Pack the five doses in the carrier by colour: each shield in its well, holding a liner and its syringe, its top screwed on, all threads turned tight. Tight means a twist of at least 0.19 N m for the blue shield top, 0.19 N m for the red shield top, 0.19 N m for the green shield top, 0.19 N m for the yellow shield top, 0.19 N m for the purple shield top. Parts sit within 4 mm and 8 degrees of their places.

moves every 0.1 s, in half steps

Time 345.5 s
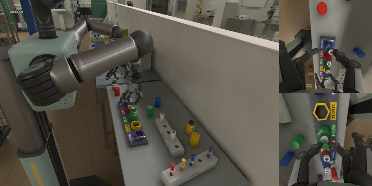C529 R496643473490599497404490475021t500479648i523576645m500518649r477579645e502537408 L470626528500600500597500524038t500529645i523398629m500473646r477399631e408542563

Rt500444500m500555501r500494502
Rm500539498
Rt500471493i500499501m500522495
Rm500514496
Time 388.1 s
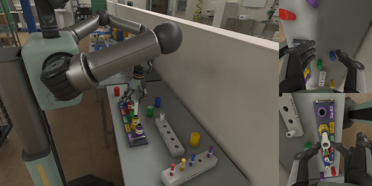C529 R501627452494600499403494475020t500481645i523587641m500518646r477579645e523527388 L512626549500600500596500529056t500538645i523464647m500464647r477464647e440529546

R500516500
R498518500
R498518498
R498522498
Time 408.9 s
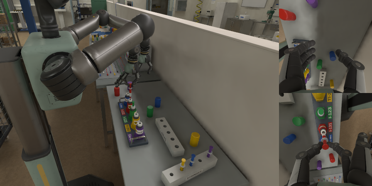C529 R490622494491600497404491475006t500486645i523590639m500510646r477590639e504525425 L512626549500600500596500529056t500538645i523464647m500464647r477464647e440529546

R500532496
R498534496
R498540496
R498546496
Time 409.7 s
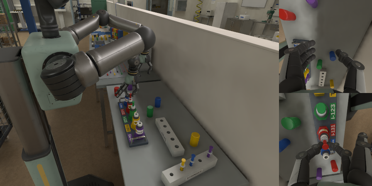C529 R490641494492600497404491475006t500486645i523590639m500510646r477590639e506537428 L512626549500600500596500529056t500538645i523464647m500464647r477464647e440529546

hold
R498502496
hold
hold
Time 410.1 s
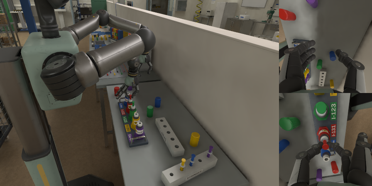C529 R490643494492600497404491475006t500486645i523590639m500510646r477590639e506538428 L512626549500600500596500529056t500538645i523464647m500464647r477464647e440529546

hold
R500500498t500508497i500499501m500488495r500499501
Rt500503499i500499500m500496498r500499500
R498502496t500499500i500501500m500501500r500501500
hold
Rt500499500
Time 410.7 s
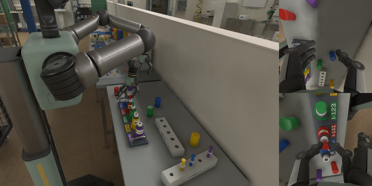C529 R490643494492600497404491475010t500485645i523589639m500512647r477589639e506539428 L512626549500600500596500529056t500538645i523464647m500464647r477464647e440529546

R500496496t500499500m500500499
R500484496t500497500m500502500e498488498
R501470494500502500500t500498500i500501500r500501500e499478492
R508454481500506500500t500495500i500501499m500505500r500501499e508470479
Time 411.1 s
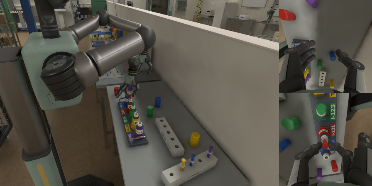C529 R491639493492600498403491476014t500483645i523591639m500514647r477591639e506536428 L512626549500600500596500529056t500538645i523464647m500464647r477464647e440529546

R517446462500510500500t500493500i500507495m500508500r500507495
R529456439502518500500t500491500i500509493m500509500r500509493
R539476420500524498500t500494500i500509493r500509493
R545490410500528498500t500497500i500505496r500505496
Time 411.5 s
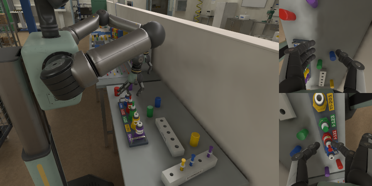C529 R498632480492600499401492490030t500475645i523598633m500523647r477598633e513530415 L512626549500600500596500529056t500538645i523464647m500464647r477464647e440529546

R546496404500530500500
R548500402500530500500i500503497r500503497e540498404
R546500404500530500500e530496407
R546498404500530498500
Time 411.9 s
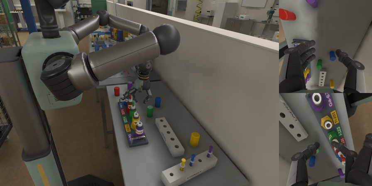C529 R508632459493600502401492513031t500475645i523602630m500524647r477602630e522529393 L512626549500600500596500529056t500538645i523464647m500464647r477464647e440529546

R548498404500530500500
R548500404498530500500
R548498404498530500500
R546498406500530500500e500502404
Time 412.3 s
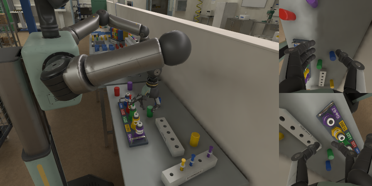C529 R519632438493600503407492535031t500475645i523602629m500524647r477602629e526531371 L512626549500600500596500529056t500538645i523464647m500464647r477464647e440529546

R548500404500530500500e494504402
R546498406500528500500e488506409
R546498404500530500500
R548498406500530500500
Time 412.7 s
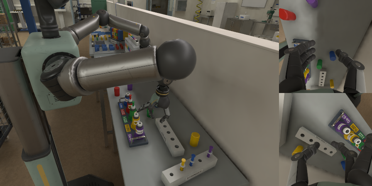C529 R529632418494600506417492555031t500475645i523602629m500524647r477602629e523532349 L512626549500600500596500529056t500538645i523464647m500464647r477464647e440529546

R546500406500530500500
R548500406500530500500
R548498406500530500500e470516430
R546498406500530500500e469514438
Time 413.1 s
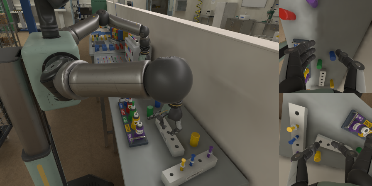C529 R540632397494600508431491572031t500475645i523602629m500524647r477602629e517536330 L512626549500600500596500529056t500538645i523464647m500464647r477464647e440529546

R544498408500530500500e469516444
R544498408500528500500e470518448
R545502410500528500500
R538514425500524502500
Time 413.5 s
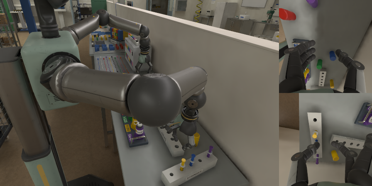C529 R550633377495599510449489585031t500475645i523602629m500524647r477602629e509540317 L512626549500600500596500529056t500538645i523464647m500464647r477464647e440529546

R527530444500518502500
R515540467498512500500
R507540485
R500528498
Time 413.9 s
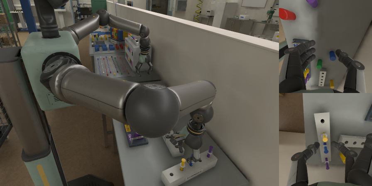C529 R553641371495599509455489589031t500475645i523602629m500524647r477602629e508545314 L512626549500600500596500529056t500538645i523464647m500464647r477464647e440529546

R498514502500500498500
hold
R496498500
hold
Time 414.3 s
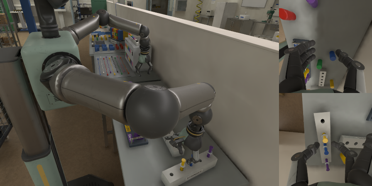C529 R553642371495599509455490589031t500475645i523602629m500524647r477602629e508545314 L512626549500600500596500529056t500538645i523464647m500464647r477464647e440529546

hold
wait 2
R496498502
R494496504
R496496504
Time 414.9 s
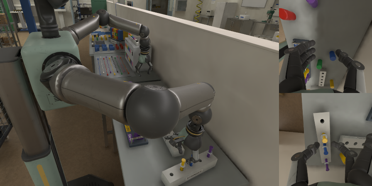C529 R553642372495599509455489589031t500475645i523602629m500524647r477602629e508545315 L512626549500600500596500529056t500538645i523464647m500464647r477464647e440529546

hold
hold
R496500500t500501500m500499500
R496512500t500503499m500497499
R498524500t500506499i500497503m500492498r500497503
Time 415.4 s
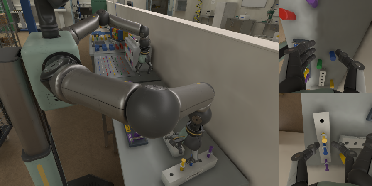C529 R553643372495599510455489589030t500475645i523602629m500523647r477602629e508546315 L512626549500600500596500529056t500538645i523464647m500464647r477464647e440529546

R500534500t500503500i500501500m500497500r500501500e511520509
R500536502e511526509
R498528500t500503499i500500499m500496499r500500499e506520503
R496512500t500501500i500501499m500500501r500501499e504514504
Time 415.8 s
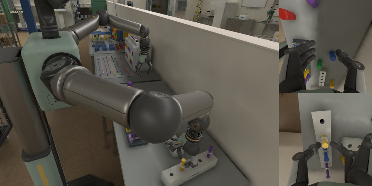C529 R553651372495599509455490589022t500479645i523601631m500519646r477601631e510550316 L512626549500600500596500529056t500538645i523464647m500464647r477464647e440529546

R496502500t500501500m500499500
Rt500505499i500501499m500494498r500501499
Rt500501500i500502498m500499500r500502498
Rt500503499m500496499
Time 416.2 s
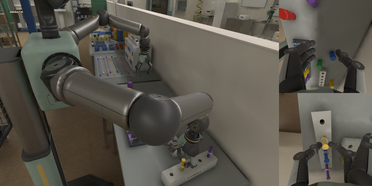C529 R553651372495599509455490589016t500482644i523599632m500515646r477599632e510551316 L512626549500600500596500529056t500538645i523464647m500464647r477464647e440529546

Rt500500501i500503497m500502502r500503497
Rt500503501m500498501
R498500498t500503501m500497501
Rt500504500m500495500
Rt500505500m500495500
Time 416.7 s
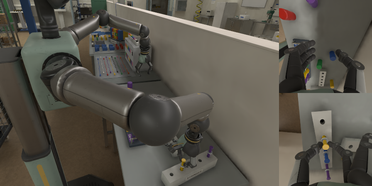C529 R553652372495599509455490589010t500485645i523599632m500512647r477599632e510551315 L512626549500600500596500529056t500538645i523464647m500464647r477464647e440529546

Rt500505500m500495500
Rt500503499i500503497m500494498r500503497
Rt500506497i500500499m500488494r500500499
R498496500t500509495i500497503m500483491r500497503
R498484500t500510495i500495504r500495504
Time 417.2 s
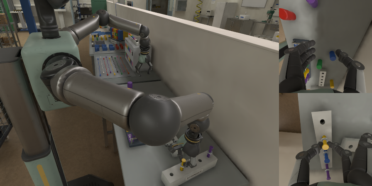C529 R553651372495599509455490589007t500486645i523596635m500510646r477596635e510551315 L512626549500600500596500529056t500538645i523464647m500464647r477464647e440529546

R498466500t500511495i500495504m500484493r500495504
R496446500t500511496i500495503r500495503
R494434501i500496503r500496503
R493430507500496500500
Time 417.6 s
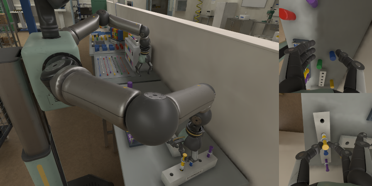C529 R553641372496599510455489589006t500486645i523589640m500510646r477589640e508549314 L512626549500600500596500529056t500538645i523464647m500464647r477464647e440529546

R488432519500490500500
R471442543498480500500e511470517
R457454564498470498500e521468532
R447464581498462498500e528460546
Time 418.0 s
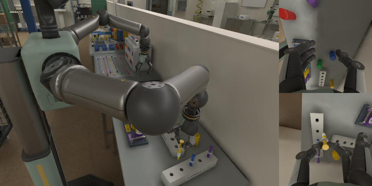C529 R548629380495600508443490581006t500486645i523589640m500510646r477589640e509543316 L512626549500600500596500529056t500538645i523464647m500464647r477464647e440529546

R439470587498460500500e531454556
R439472587500458500500e531458564
R439472587500458500500e532466568
R439472589500458500500e528454576
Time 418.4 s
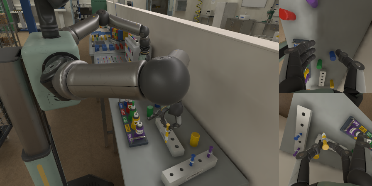C529 R535623399494600505420492560006t500486645i523589640m500510646r477589640e515534328 L512626549500600500596500529056t500538645i523464647m500464647r477464647e440529546

R439474589500456500500e523444584
R439472589500456500500e519450587
R439472589500456500500e518462589
R439472587500458502500e516472591
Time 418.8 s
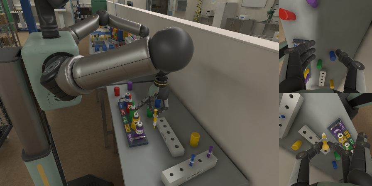C529 R523617418493600502405493531006t500486645i523589640m500510646r477589640e519524347 L512626549500600500596500529056t500538645i523464647m500464647r477464647e440529546

R439472587500458502500e510472594
R441474587500458502500e504470594
R441474587502458502500e496472597
R443474583502460502500
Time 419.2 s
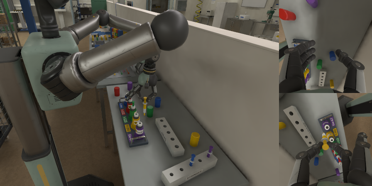C529 R510612438492600500400492500006t500486645i523589640m500510646r477589640e520517367 L512626549500600500596500529056t500538645i523464647m500464647r477464647e440529546

R446480577500462502500
R457502562500470502500
R469526543502478502500
R484538519502488502500
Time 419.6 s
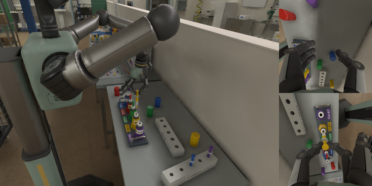C529 R501612452491600497403490477006t500486645i523589640m500510646r477589640e519516384 L512626549500600500596500529056t500538645i523464647m500464647r477464647e440529546

R494542504
R498530498
R500516496
hold
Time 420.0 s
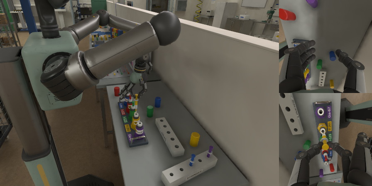C529 R501619453490600498404490475006t500486645i523589640m500510646r477589640e520520387 L512626549500600500596500529056t500538645i523464647m500464647r477464647e440529546

hold
hold
hold
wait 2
R499500494
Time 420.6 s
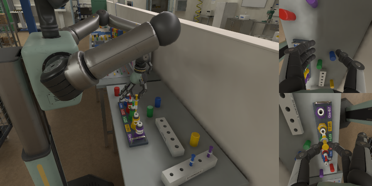C529 R501619453490600498404490475006t500486645i523589640m500510646r477589640e520520386 L512626549500600500596500529056t500538645i523464647m500464647r477464647e440529546

hold
hold
hold
R500508496
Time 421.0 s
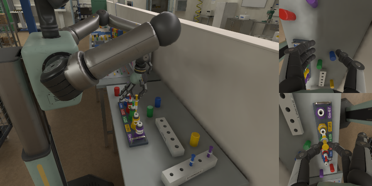C529 R501619453490600498404490475006t500486645i523589640m500510646r477589640e520520386 L512626549500600500596500529056t500538645i523464647m500464647r477464647e440529546

R500520496
R500528496500500498500e503512512
R498530496e503512512
R498530496
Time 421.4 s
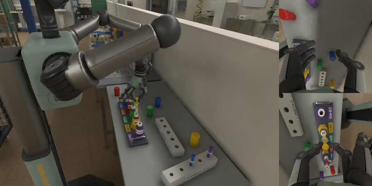C529 R501625452491600497404491475006t500486645i523589640m500510646r477589640e521522388 L512626549500600500596500529056t500538645i523464647m500464647r477464647e440529546

R498532498
R498540498
R498548496
R498554498502500500500
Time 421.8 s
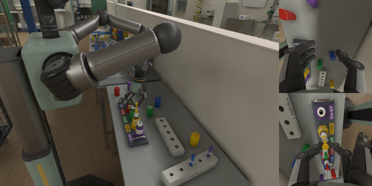C529 R501634452491600497404491475006t500486645i523589640m500510646r477589640e523528390 L512626549500600500596500529056t500538645i523464647m500464647r477464647e440529546

R500552498
R500542496
R498528498
R498512498
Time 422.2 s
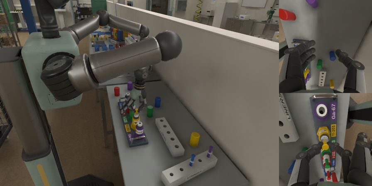C529 R501643452491600498404491475006t500486645i523589640m500510646r477589640e524535392 L512626549500600500596500529056t500538645i523464647m500464647r477464647e440529546

hold
hold
hold
R498502498t500508497i500499500m500488495
Rt500503499i500499500m500496499
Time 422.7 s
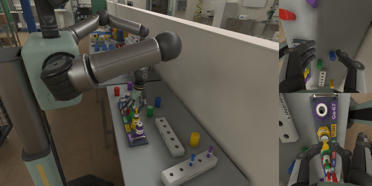C529 R501644452491600498404491475006t500486645i523589640m500511646r477589640e524535392 L512626549500600500596500529056t500538645i523464647m500464647r477464647e440529546

R498502496t500499500i500501500m500501500
hold
Rt500499500
R500498498t500499500m500500499
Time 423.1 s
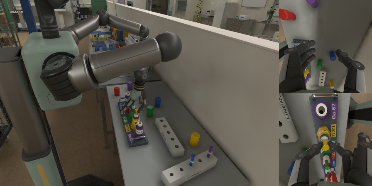C529 R501644452491600498404491475010t500485645i523589640m500513647r477589640e524535392 L512626549500600500596500529056t500538645i523464647m500464647r477464647e440529546

R500484496t500496500m500502500
R503468494500502500500t500498500r500501499e495476492
R515452485500508500500t500495500i500502499m500505500r500502498
R532446475500514500500t500493500i500508495m500508500r500506496
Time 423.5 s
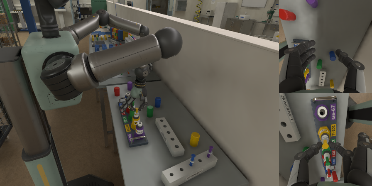C529 R503638451491600498403491477016t500482645i523590639m500516647r477588641e524531389 L512626549500600500596500529056t500538645i523464647m500464647r477464647e440529546

R557458459500524500500t500492500i500509493m500509500r500512491
R578476443500534498500i500508493
R585492437500538498500t500497500i500507494m500503500r500506495
R589496434500540498500i500507494r500504496e502504430
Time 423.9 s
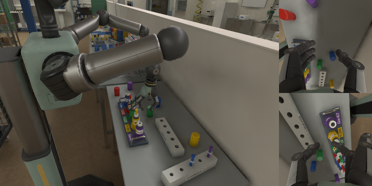C529 R518632441492600500400492500031t500475645i523597634m500524647r477598633e525529373 L512626549500600500596500529056t500538645i523464647m500464647r477464647e440529546

R589498436500538498500i500507494r500504496e499502438
R589498436500538498500i500504496r500506495
R587498436500540500500
R587498436500540500500r500504496
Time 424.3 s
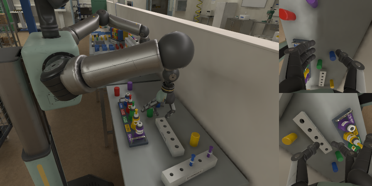C529 R537632427492600503405492529031t500475645i523602630m500524647r477600631e525530359 L512626549500600500596500529056t500538645i523464647m500464647r477464647e440529546

R589498436500540498500r500502498
R589498436500540498500
R587498438500538500500e498510480
R587498436500538500500e499508488
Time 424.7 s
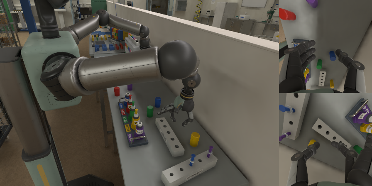C529 R557632413493600505418491556031t500475645i523603629m500524647r477602630e524533351 L512626549500600500596500529056t500538645i523464647m500464647r477464647e440529546

R589496438500540500500e501512494
R587498438500540500500e506518503
R587500436502540500500e507514509
R585502439502538500500e510518519
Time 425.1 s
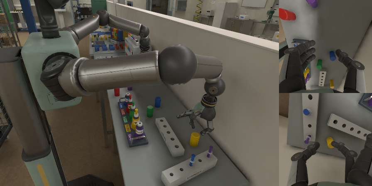C529 R576632399494599508438490578031t500475645i523603629m500524647r477602630e524536349 L512626549500600500596500529056t500538645i523464647m500464647r477464647e440529546

R572512448500532500500
R555528461500524500500
R532538477500516500500e514544525
R513542491e511544517
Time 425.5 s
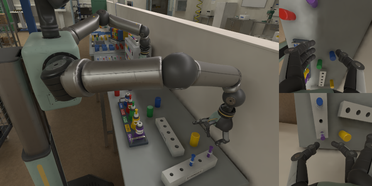C529 R589637391495599510454489588031t500475645i523603629m500524647r477602630e527542354 L512626549500600500596500529056t500538645i523464647m500464647r477464647e440529546

R502532496
R498514498
R496502500
hold
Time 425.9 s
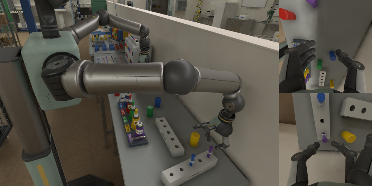C529 R590642390495599510454489588031t500475645i523603629m500524647r477602630e528546354 L512626549500600500596500529056t500538645i523464647m500464647r477464647e440529546

hold
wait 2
R496498500
R494496502
R494496502
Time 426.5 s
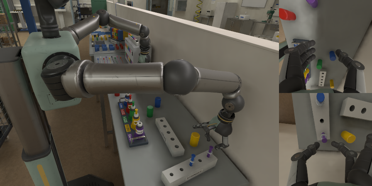C529 R590642390495599510454489588031t500475645i523603629m500524647r477602630e528546354 L512626549500600500596500529056t500538645i523464647m500464647r477464647e440529546

hold
hold
R496510498500502500500t500502500m500498500
R498524498t500503499i500499501m500495499
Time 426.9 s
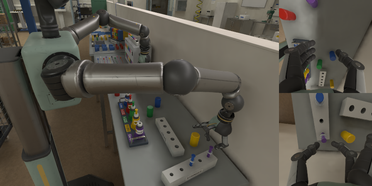C529 R590643391495599510455489588031t500475645i523603629m500523647r477602630e528546354 L512626549500600500596500529056t500538645i523464647m500464647r477464647e440529546

R498534498t500501500i500500501m500499500
R498536500t500504500m500497500
R496526500t500504500m500497500
R496514500t500501500m500499500e503524510
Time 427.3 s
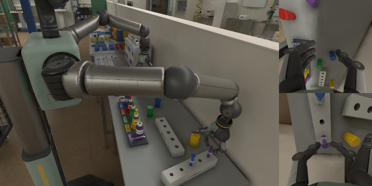C529 R590650390495599510455489589024t500478645i523602630m500520646r477602630e528550355 L512626549500600500596500529056t500538645i523464647m500464647r477464647e440529546

Rt500504499i500499500m500493498r500498501
Rt500501500i500502498m500499500r500501500
Rt500502500i500502498m500498500
Rt500505499i500502499m500493498r500498502
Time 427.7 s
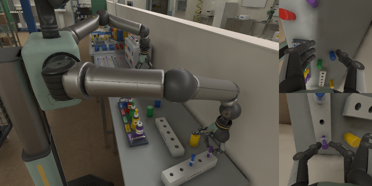C529 R590651390495599510455489589018t500480644i523599632m500516646r477602629e528552355 L512626549500600500596500529056t500538645i523464647m500464647r477464647e440529546

R498498498t500502501i500503497m500499501r500501500
Rt500504501i500503497m500498501
R498498498t500503501m500498502
R498498498t500505500m500496500
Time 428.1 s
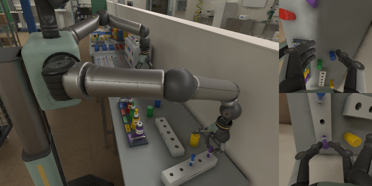C529 R590651390495599510455489589011t500484645i523602629m500513647r477603629e528552355 L512626549500600500596500529056t500538645i523464647m500464647r477464647e440529546

Rt500506500m500495500
Rt500502499m500497499
Rt500505498i500497502m500490496r500497502
Rt500508496i500494505m500484493r500494505
R496496500t500510495i500494505m500483492r500494505
